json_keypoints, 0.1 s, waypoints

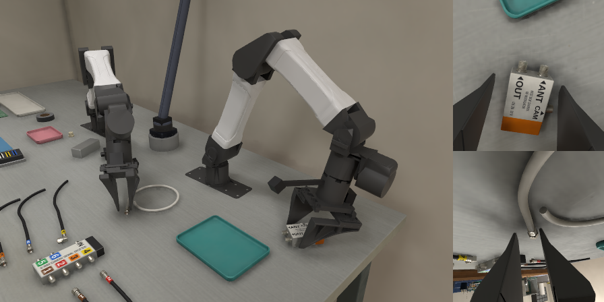R 314 232 17, 36 46 -81, -78 62 0, 26. L 134 597 22, 18 -14 -97, -63 -78 0, 75. Camera 690 890 495, -68 -60 -42, -66 75 0
{"right": {"points": [270.1, 177.2, 114.2, 331.6, 218.1, 16.9, 295.6, 246.7, 17.0]}, "left": {"points": [112.5, 613.6, 139.0, 104.3, 560.0, 22.0, 163.7, 633.7, 22.4]}}

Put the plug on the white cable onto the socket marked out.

{"right": {"points": [270.1, 177.2, 114.2, 331.4, 218.4, 16.9, 295.8, 246.5, 17.0]}, "left": {"points": [112.5, 612.8, 136.9, 104.6, 560.4, 19.5, 163.5, 633.4, 20.4]}}
